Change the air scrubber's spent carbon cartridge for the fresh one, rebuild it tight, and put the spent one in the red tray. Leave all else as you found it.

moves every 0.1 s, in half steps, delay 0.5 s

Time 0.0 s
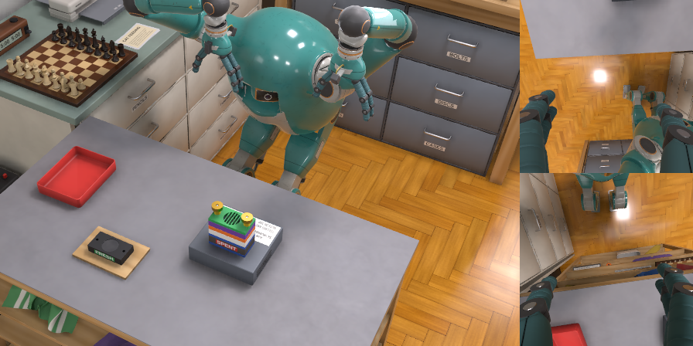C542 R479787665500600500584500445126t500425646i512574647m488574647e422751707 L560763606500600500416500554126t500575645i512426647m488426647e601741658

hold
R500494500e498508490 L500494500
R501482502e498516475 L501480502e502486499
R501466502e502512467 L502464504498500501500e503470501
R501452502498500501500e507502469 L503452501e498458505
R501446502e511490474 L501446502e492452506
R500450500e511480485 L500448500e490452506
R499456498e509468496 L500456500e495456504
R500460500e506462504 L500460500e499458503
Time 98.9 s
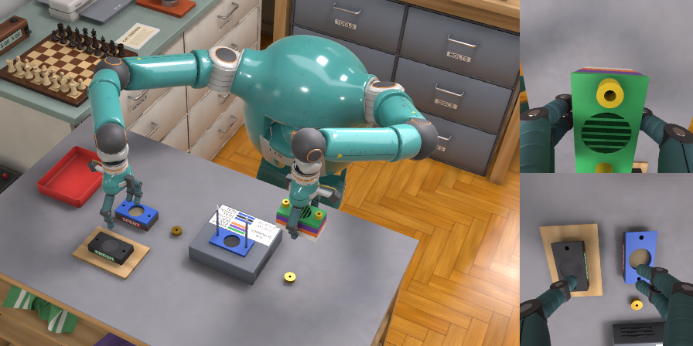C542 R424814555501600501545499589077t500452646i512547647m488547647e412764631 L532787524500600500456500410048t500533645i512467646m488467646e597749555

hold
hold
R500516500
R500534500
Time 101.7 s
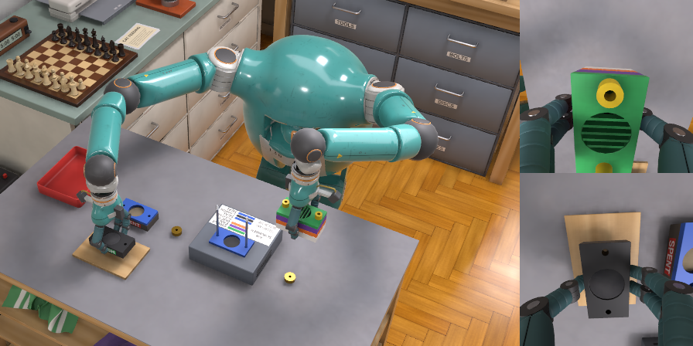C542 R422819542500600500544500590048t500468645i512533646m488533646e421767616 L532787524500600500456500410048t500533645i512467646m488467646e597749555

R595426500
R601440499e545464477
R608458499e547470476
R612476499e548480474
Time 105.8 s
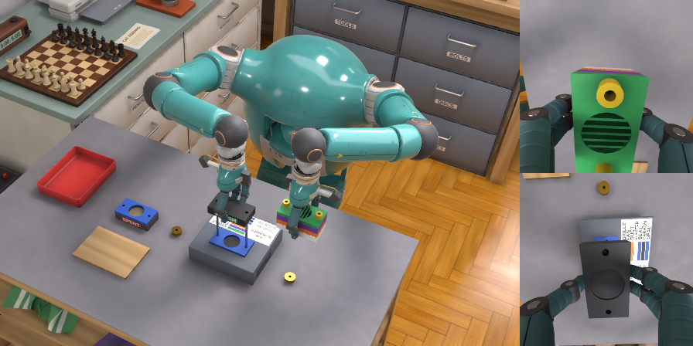C542 R493794541500600500544500590048t500468645i512533646m488533647e448752599 L532787524500600500456500410048t500533645i512467646m488467646e597749555

hold
hold
R500502500
R500506500
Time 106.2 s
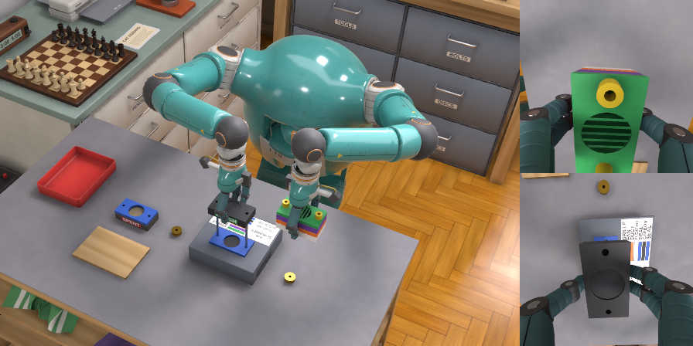C542 R493794541500600500544500590048t500468645i512533646m488533647e448753599 L532787524500600500456500410048t500533645i512467646m488467646e597749555

R498510501
R498510501e496500502
Re499494503
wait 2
R500518500
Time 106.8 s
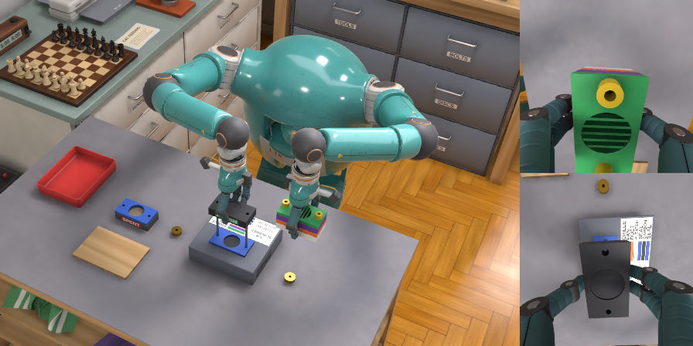C542 R493795541500600500544500590048t500468645i512533646m488533647e448754599 L532787524500600500456500410048t500533645i512467646m488467646e597749555

R500538500
R499558498
R499568498
R500574500
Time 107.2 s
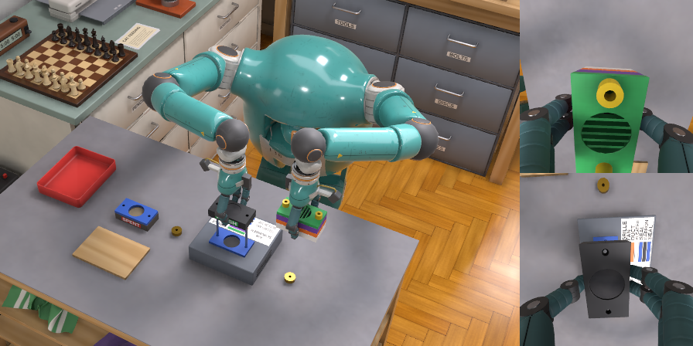C542 R493796541500600500544500590048t500468645i512533646m488533647e448753599 L532787524500600500456500410048t500533645i512467646m488467646e597749555

R500568500e488530498
R502546499e495516498
R500526500
R500512500
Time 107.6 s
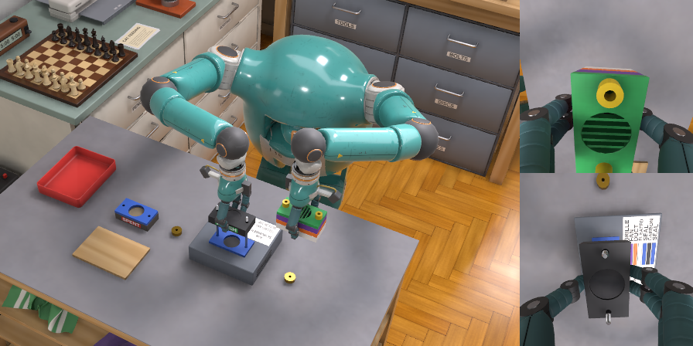C542 R493804541500600500544500590048t500468645i512533646m488533647e446757599 L532788524500600500456500410048t500533645i512467646m488467646e597749555

hold
hold
Rt500516496i500487498m500487497
Rt500505499i500495499m500495499
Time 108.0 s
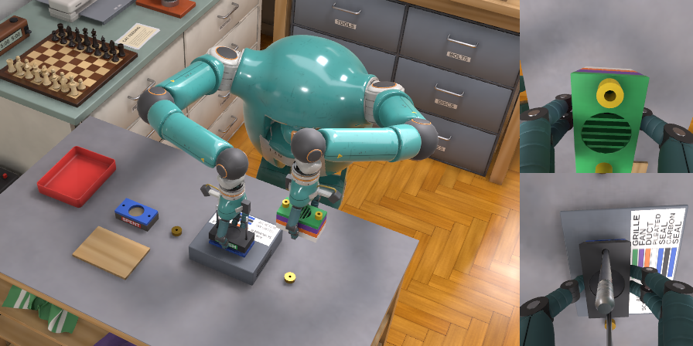C542 R493818541500600500544500590048t500468645i512533646m488533647e444763598 L532787524500600500456500410048t500533645i512467646m488467646e597748555

Rt500499500i500501500m500501500
Rt500498500i500502500m500502500
Rt500497500i500503500m500503500
Rt500496500i500504500m500504500
Rt500490500i500509500m500509500
Ri500507500
Ri500505500m500505500
hold
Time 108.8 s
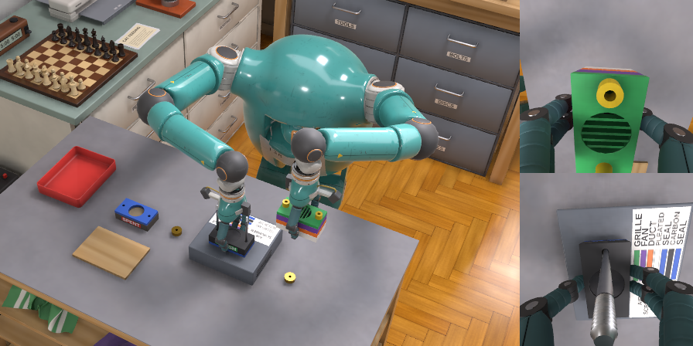C542 R493819541500600500544500590054t500465645i512536646m488535646e444764598 L532788524500600500456500410048t500533645i512467646m488467646e597749555

hold
hold
R500496500
R500484500
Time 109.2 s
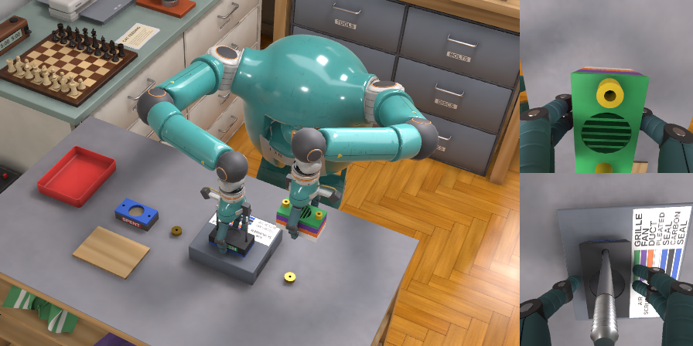C542 R493819541500600500544500590069t500456645i512543646m488543647e444764598 L532787524500600500456500410048t500533645i512467646m488467646e597748555

R500464500
R501434502
R501406502
R499396503e520448507
R492406506e515448511
R466434516
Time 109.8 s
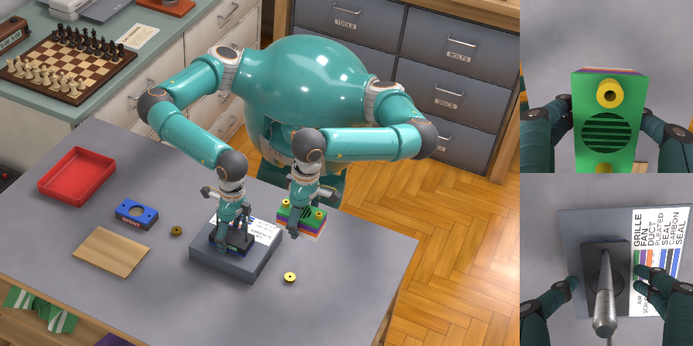C542 R493817541500600500544500590071t500455645i512543646m488543647e444762598 L532788524500600500456500410048t500533645i512467646m488467646e597748555

R439466530
R412488543
R398498551
R391504556e417506567
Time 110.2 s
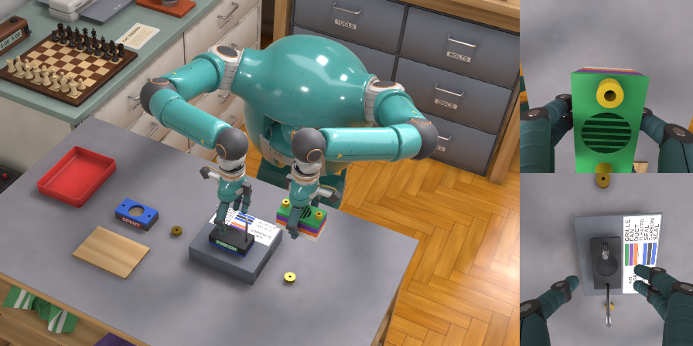C542 R493800541500600500544500590071t500455645i512544646m488543647e447755599 L532788524500600500456500410048t500533645i512467646m488467646e597749555

R390512554t500501500i500499500e422508573
R394528552e429514575
R399546550
R406562545
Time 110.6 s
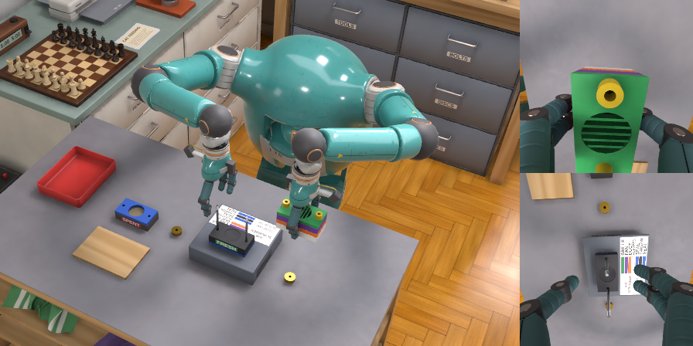C542 R478790549500600500544500590071t500455645i512544646m488543647e433752609 L532788524500600500456500410048t500533645i512467646m488467646e597749555

R414570542
R419574540
R426568537
R446550527
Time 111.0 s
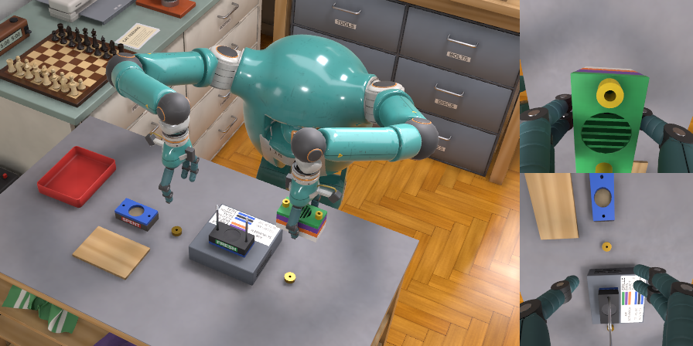C542 R458793559500600500544500590071t500456645i512543646m488543647e421753622 L532787524500600500456500410048t500533645i512467646m488467646e597749555

R466532516
R485514506
R496504502
hold
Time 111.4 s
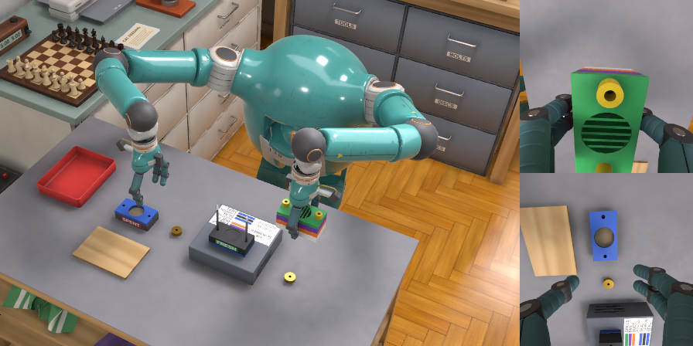C542 R437810569500600500544500590070t500456645i512543646m488543647e408762640 L532787524500600500456500410048t500533645i512467646m488467646e597749555

Li500518497m500521494
R500502500
R499514498e501494502
R497528499e500500500
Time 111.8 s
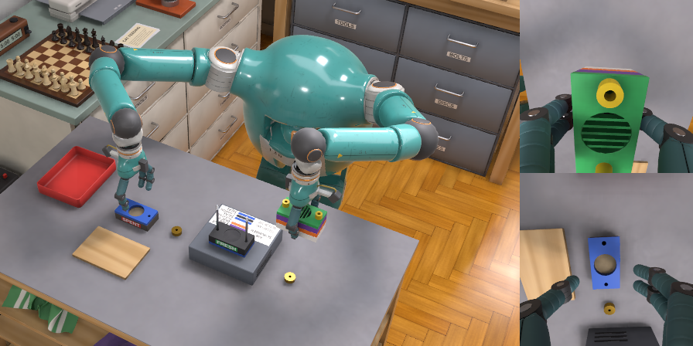C542 R431815573500600500544500590070t500456645i512543646m488543647e407763643 L532787524500600500456500410048t500533645i512467646m488467646e597749555

R497544499
R497558499t500503500i500497500m500497500
R499550498t500504500
R500532500t500502500m500497500
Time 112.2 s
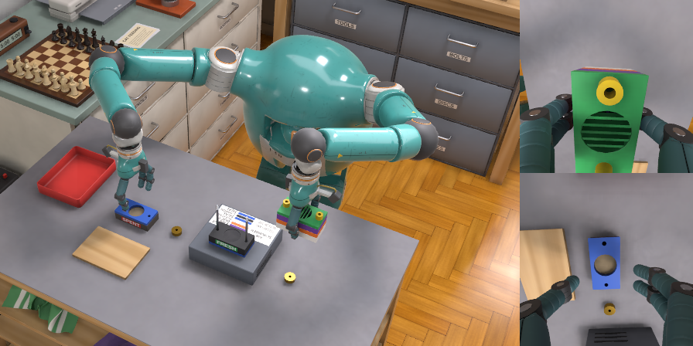C542 R431817572500600500544500590070t500456645i512543646m488543647e407763643 L532787524500600500456500410048t500533645i512467647m488468646e597749555

R500514500t500505500i500496500m500496500
Rt500500501i500499500m500499500
hold
Rt500504500i500496500m500496500
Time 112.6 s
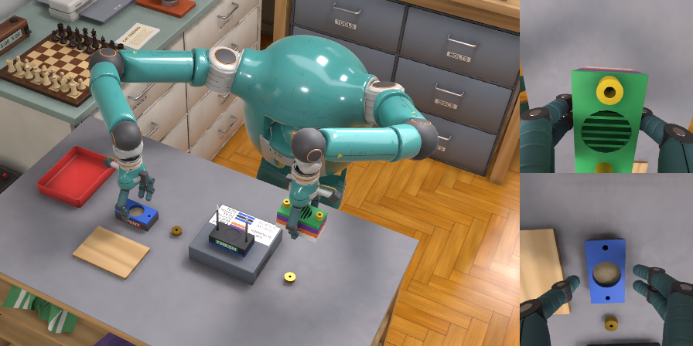C542 R430827572500600500544500590066t500458645i512541646m488542647e406766643 L532788524500600500456500410048t500533645i512468647m488468646e597749555

Rt500512500i500489500m500489500
Rt500504500i500497500m500497500
Rt500502500i500498500m500498500
Rt500504499i500497500m500498500
Rt500510498i500493499m500493499
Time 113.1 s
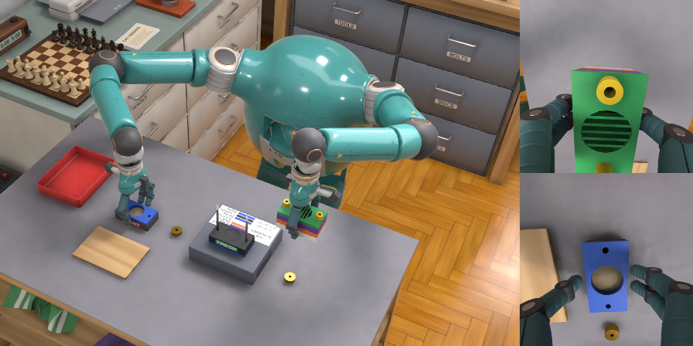C542 R430829572500600500544500590063t500459646i512539646m488539647e406767643 L532787524500600500456500410048t500533645i512468647m488468646e597749555

Rt500514497i500489498m500489498
Rt500514497i500489498m500489498
Rt500514497i500488498m500489498
hold
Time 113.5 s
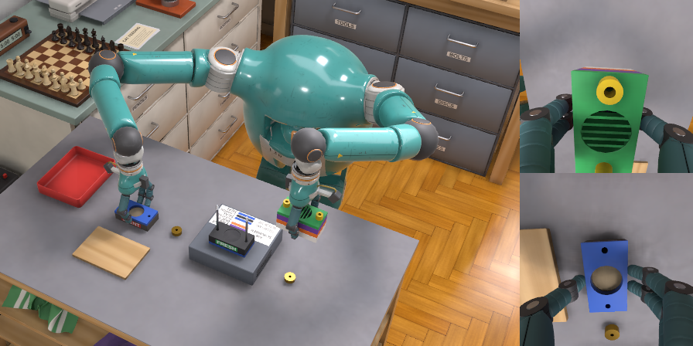C542 R430829572500600500544500590053t500465646i512535647m488535647e406767643 L532787524500600500456500410048t500533645i512468647m488468646e597749555

hold
R502484499i500489498
R504464498
R518434492
R534412484501502502500
R558406472e527464454
R574410465500500500500
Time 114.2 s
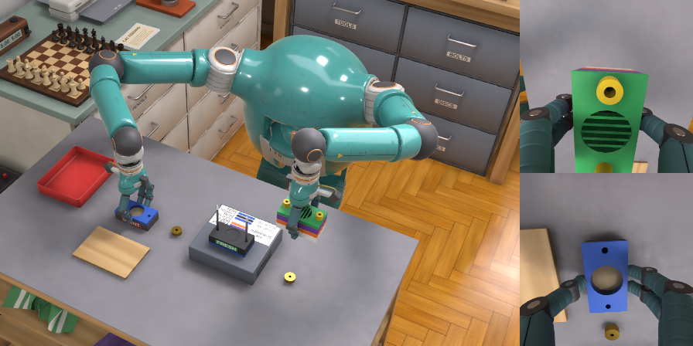C542 R430829572500600500544500590049t500467645i512533647m488533647e406766643 L532788524500600500456500410048t500533645i512468647m488468646e597749555

R585412460
R587418460
R592426456
R598442453e568466429
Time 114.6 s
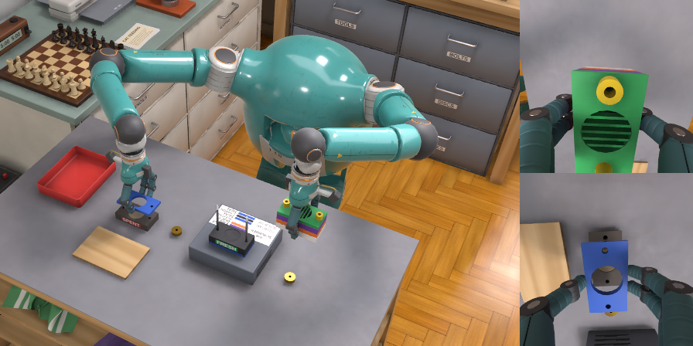C542 R434816570500600500545500589049t500467645i512533647m488533647e408763640 L532787524500600500456500410048t500533645i512468647m488468646e597749555

R607464449e576472428
R610484446e580484430
R612496445e588492429
R604500448e586494441
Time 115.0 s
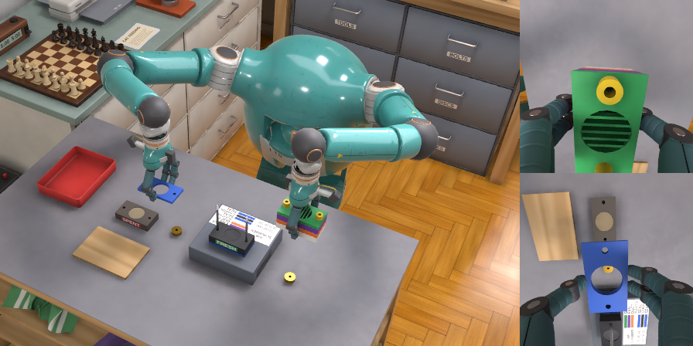C542 R453795561500600500545500589049t500467645i512533647m488533647e420754622 L532788524500600500456500410048t500533645i512468647m488468646e597749555

R585504459e572500455
R559510471e552502470
R531518485
R511520495
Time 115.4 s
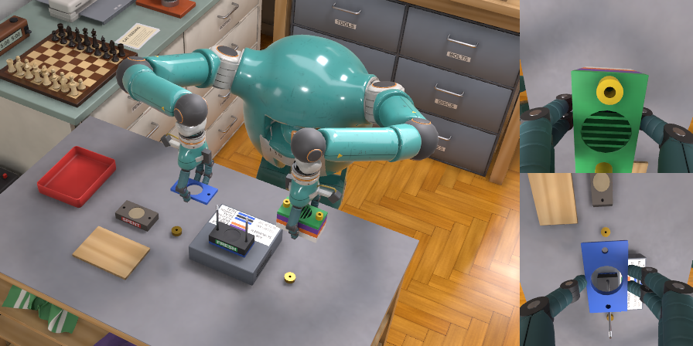C542 R476788550500600500545500589049t500467645i512533647m488533647e438750607 L532788524500600500456500410048t500533645i512468647m488468646e597749555

R500514500
hold
hold
hold
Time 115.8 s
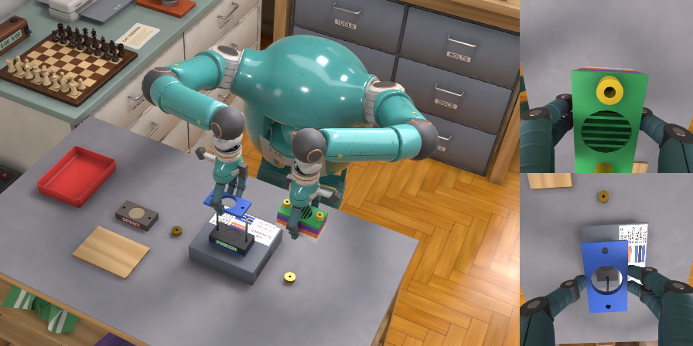C542 R492790542500600500545500589049t500467645i512533647m488533647e449750600 L532788524500600500456500410048t500533645i512468647m488468646e597749555

R500502500
R500504500
R500508500
R500508500
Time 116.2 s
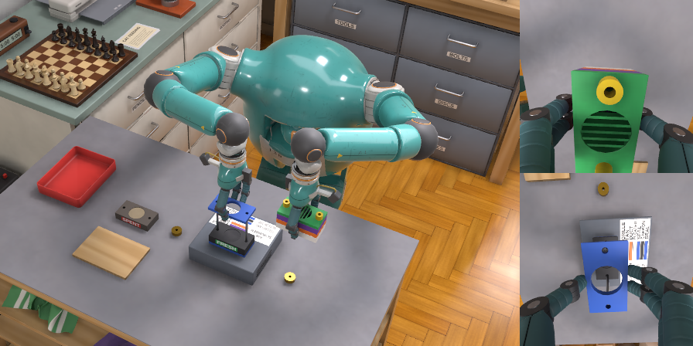C542 R493792541500600500545500589049t500467645i512533647m488533647e449751599 L532787524500600500456500410048t500533645i512468647m488468646e597749555

R500508500
R500508500
hold
hold
R500500500
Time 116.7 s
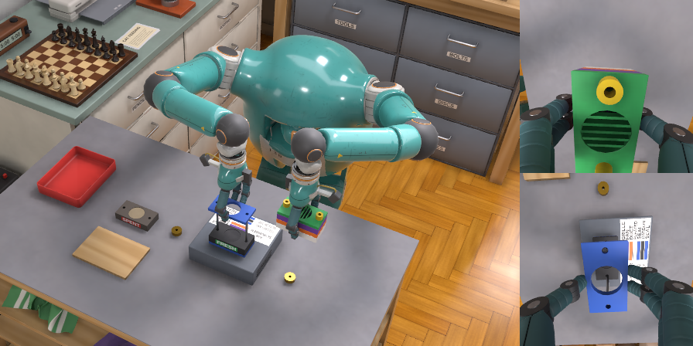C542 R493793541500600500545500589049t500467645i512533647m488533647e449752599 L532787524500600500456500410048t500533645i512468647m488468646e597749555

hold
hold
R503500501
R505500502
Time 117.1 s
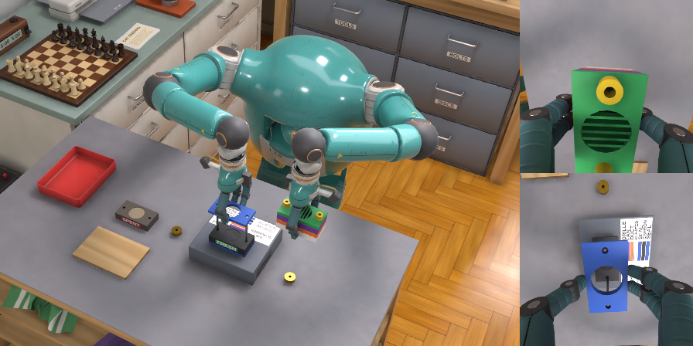C542 R493795541500600500545500589049t500467645i512533647m488533647e448752599 L532788524500600500456500410048t500533645i512468647m488468646e597749555

R505500502
hold
hold
R497500499
R492500497
R490500498500502500500
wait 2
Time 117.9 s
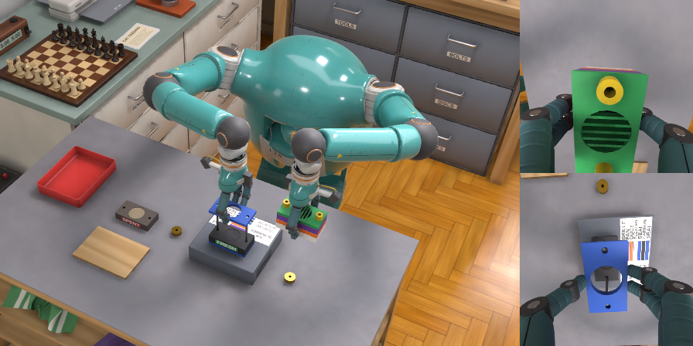C542 R494795542500600500545500589049t500467645i512533647m488533647e448752599 L532788524500600500456500410048t500533645i512468647m488468646e597749555

R500502500
R503506501
hold
hold
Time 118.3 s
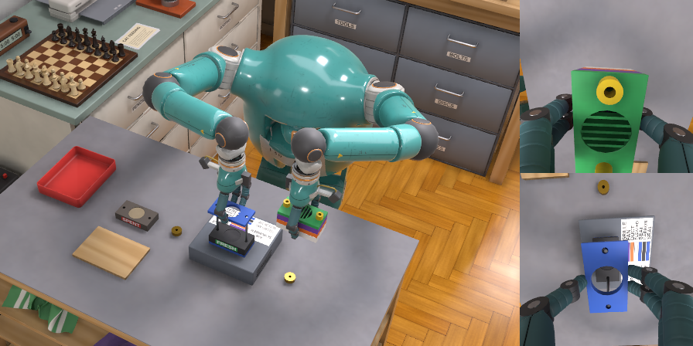C542 R493795541500600500545500589049t500467645i512533647m488533647e448753599 L532787524500600500456500410048t500533645i512468647m488468646e597749555

hold
R502502499
R502506499
R500510500
R500508500
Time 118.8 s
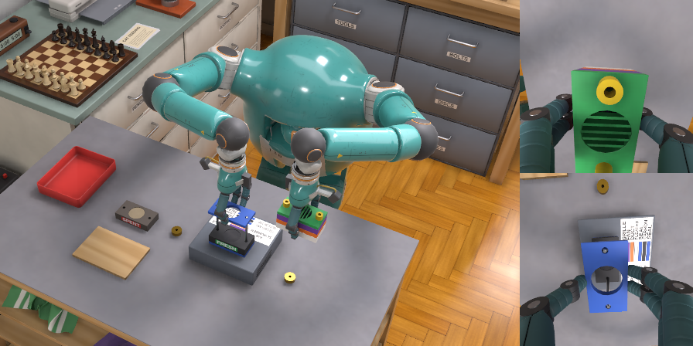C542 R493796541500600500546500589049t500467645i512533647m488533647e448753599 L532788524500600500456500410048t500533645i512468647m488468646e597749555

R500500500
hold
hold
hold
hold
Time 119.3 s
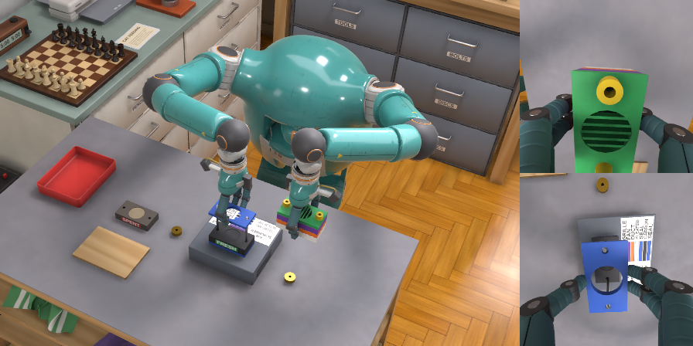C542 R493797541500600500545500589049t500467645i512533647m488533647e448754599 L532787524500600500456500410048t500533645i512468647m488468646e597749555

hold
R498494501
R499490503500498500500
hold
hold
